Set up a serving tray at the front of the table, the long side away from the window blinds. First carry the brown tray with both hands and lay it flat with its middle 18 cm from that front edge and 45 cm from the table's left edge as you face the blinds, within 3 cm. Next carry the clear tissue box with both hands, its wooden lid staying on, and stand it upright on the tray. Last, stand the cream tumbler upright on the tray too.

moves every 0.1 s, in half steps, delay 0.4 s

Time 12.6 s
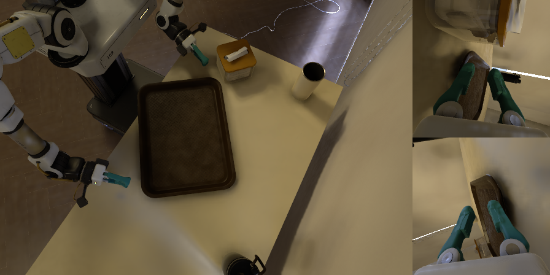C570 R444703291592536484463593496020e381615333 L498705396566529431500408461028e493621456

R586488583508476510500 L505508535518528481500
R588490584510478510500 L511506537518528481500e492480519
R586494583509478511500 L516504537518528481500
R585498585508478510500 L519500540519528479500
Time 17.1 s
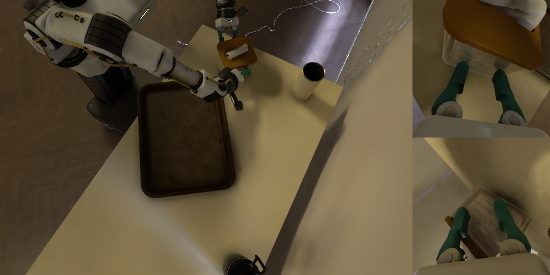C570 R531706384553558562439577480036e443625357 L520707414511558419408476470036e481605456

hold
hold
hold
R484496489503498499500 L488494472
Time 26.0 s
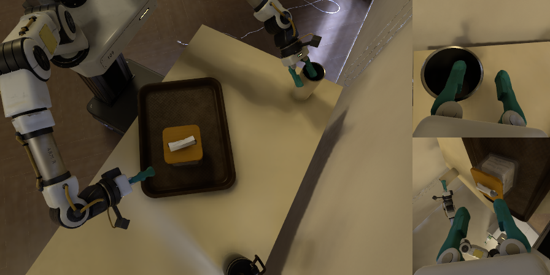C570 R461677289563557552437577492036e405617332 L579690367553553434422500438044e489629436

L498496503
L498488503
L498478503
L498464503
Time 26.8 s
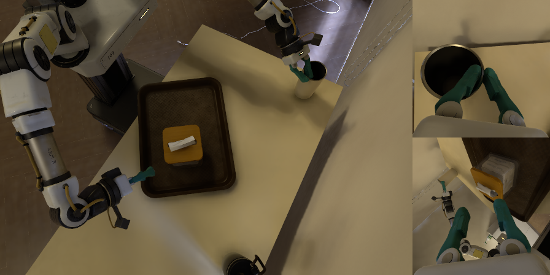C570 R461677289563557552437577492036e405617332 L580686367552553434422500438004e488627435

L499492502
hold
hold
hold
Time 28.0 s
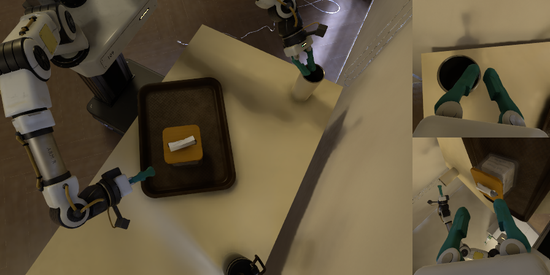C570 R461677289563557552437577492036e405617332 L577679369549561438421500438031e484622432

L493498510
L497500505502500501500
hold
hold
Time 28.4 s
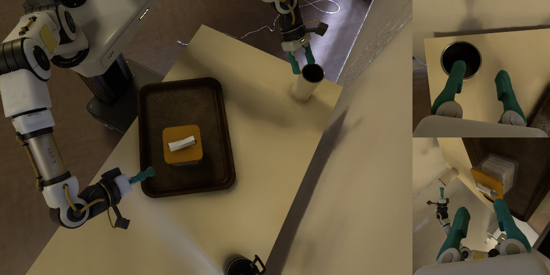C570 R461677289563557552437577492036e405617332 L574679372544571444421500438044e481621430

L507518490
L514538476
L519550472
L519544476
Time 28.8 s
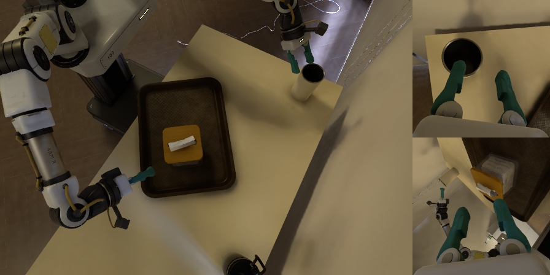C570 R461677289563557552437577492036e405617332 L574679372543572446422500438044e481621430

L516534484
L511524488
L507516493
L504508498
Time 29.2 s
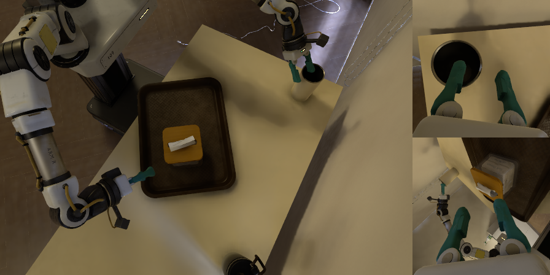C570 R461677289563557552437577492036e405617332 L577688367543572446422500438044e485632427

L502502501
hold
hold
L498498503500500500460
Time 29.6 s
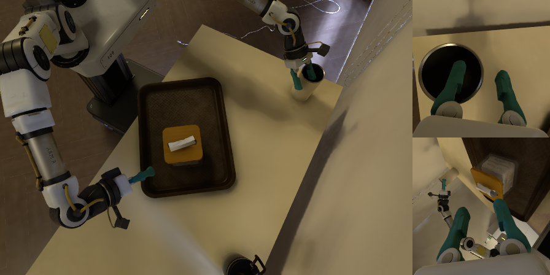C570 R461677289563557552437577492036e405617332 L579692365543572446422500438044e487638427

L498498503500500500460
L498498503500500500460
hold
hold
L498498503500500500470
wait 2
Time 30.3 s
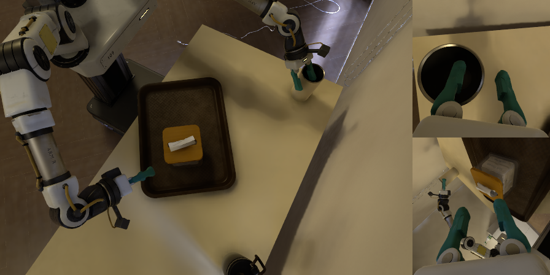C570 R461677289563557552437577492036e405617332 L579692365543572446422500438040e487639427

hold
hold
hold
hold
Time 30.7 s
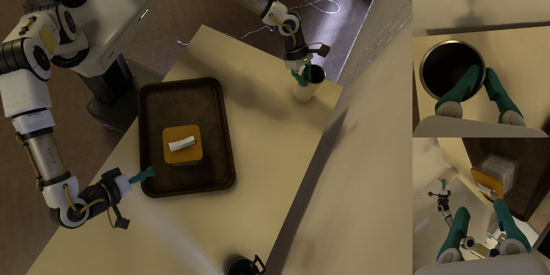C570 R461677289563557552437577492036e405617332 L579692365543572446422500438002e487639427

L498488503
L498476503
L499462502
L498456503
L498456503
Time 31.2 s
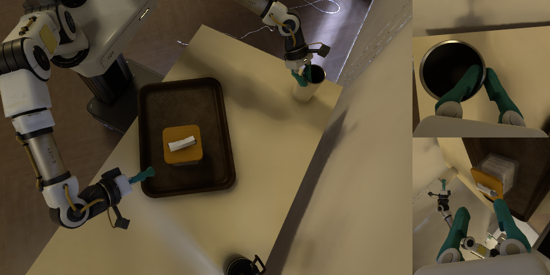C570 R461677289563557552437577492036e405617332 L579692365543572446422500438002e487639427

L498464503
L498478503
hold
hold
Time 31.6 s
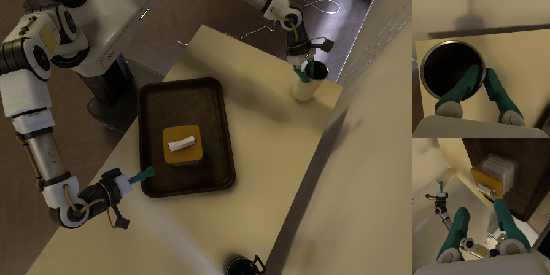C570 R461677289563557552437577492036e405617332 L579684365543572446422500438002e486636427

hold
L474494502498508499500
L444492500498514499500
L407492497500522500500
L387494495502528501500
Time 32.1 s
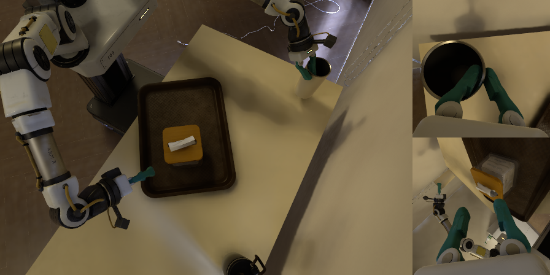C570 R461677289563557552437577492036e405617332 L579682365543572446422500438002e486635427

L376496493502534501500
L378498494501534503500e465434530
L378500494501534503500
L379500497502534501500
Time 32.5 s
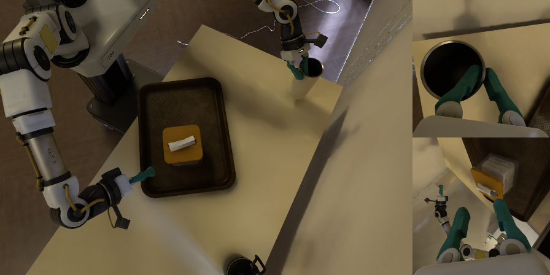C570 R461677289563557552437577492036e405617332 L570681364539571442417500444002e481623427

L379498497500534500500
L380498495499532502500
L382498495499532502500
L381500496502534501500
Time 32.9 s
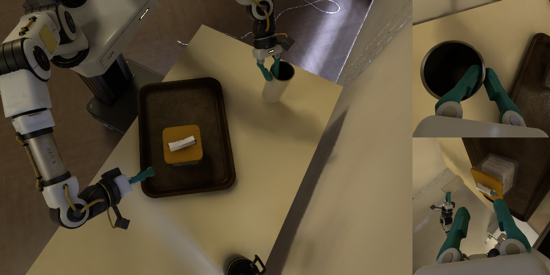C570 R461677289563557552437577492036e405617332 L543681362524572435406500466002e470606434

L383500497502534501500
L383498497500532500500
L384498496499532502500
L384498496499534502500
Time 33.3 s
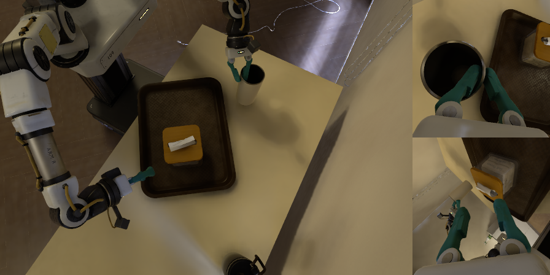C570 R461677289563557552437577492036e405618332 L520681361509572431401500487002e464599438

L384500496500534500500
L383502497500534500500
L392508499500530500500
L411514499500526500500
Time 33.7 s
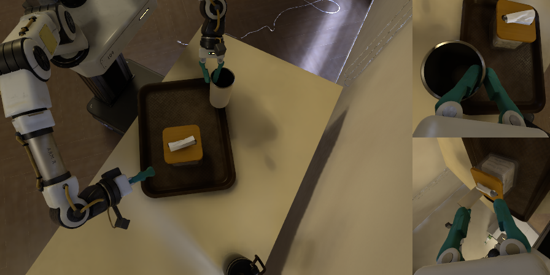C570 R461677289563557552437577492036e405618332 L497681360494572431400500509002e458594441

L435526499501518503500
L460534499501512503500
L480534501500506500500
L491528503
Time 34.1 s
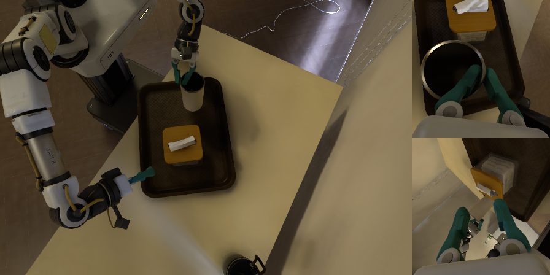C570 R461677289563557552437577492036e405618332 L475683359480572434404501530002e453593442

L497514505
hold
hold
hold
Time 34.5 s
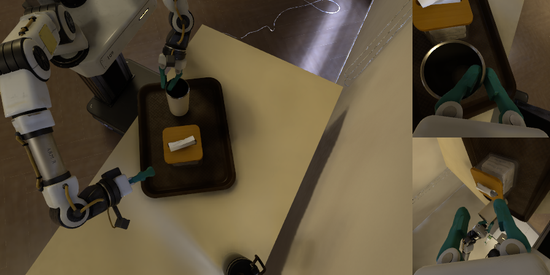C570 R461677289563557552437577492036e405617332 L468689358474572436407499537002e455594439

hold
L501500503500500500538
hold
hold
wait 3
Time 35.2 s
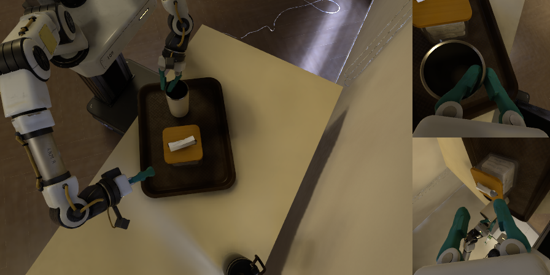C570 R461677289563557552437577492036e405617332 L468691358474572435407500537002e456595438

L499494504
L502482511
L506470519
L511460527
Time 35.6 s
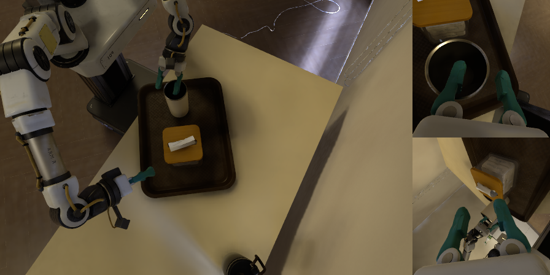C570 R461677289563557552437577492036e405618332 L468691358474572436407500537044e456595438

L512454532
L514438536
L514422539
L516406537
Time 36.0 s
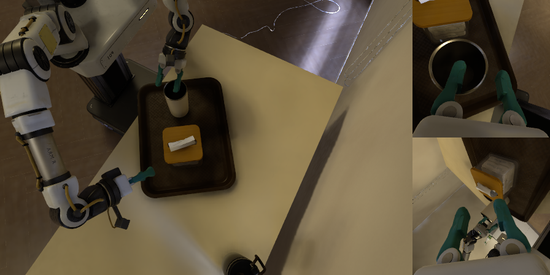C570 R461677289563557552437577492036e405617332 L469687361475572435407500537044e453593442

L516404533
L511432522
hold
hold
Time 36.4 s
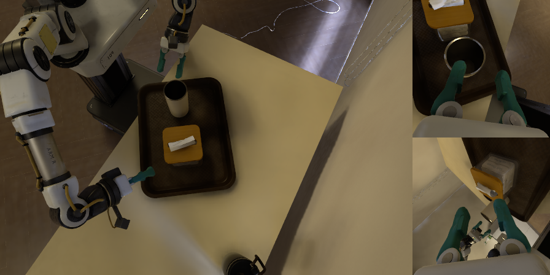C570 R461677289563557552437577492036e405618332 L471677367475572435407500536044e448589449

hold
hold
hold
hold
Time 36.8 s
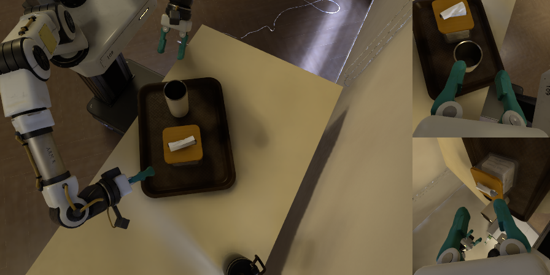C570 R461677289563557552437577492036e405618332 L474663371475572435407500537044e443586456

hold
hold
hold
hold
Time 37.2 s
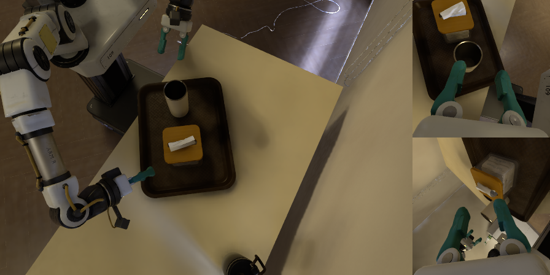C570 R461677289563557552437577492036e405618332 L474664371475572436407500537044e443586456

hold
hold
hold
hold
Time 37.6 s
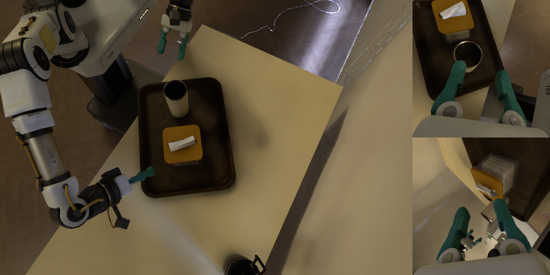C570 R461677289563557552437577492036e405618332 L474664371475572436407500537044e443586456

done
